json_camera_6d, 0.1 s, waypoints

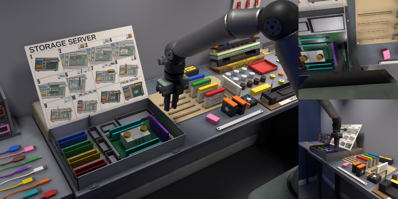R 79 25 1216, -5 82 57, 85 -27 46, 22. Camera 825, 4 -82 -57
{"arm": {"position": [0.079, 0.025, 1.216], "rotation": [-0.532, -0.505, 0.680, 0.846, -0.273, 0.458], "gripper": 0.022}}

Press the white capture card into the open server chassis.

{"arm": {"position": [0.103, 0.020, 1.229], "rotation": [-0.526, -0.508, 0.683, 0.849, -0.271, 0.452], "gripper": 0.023}}
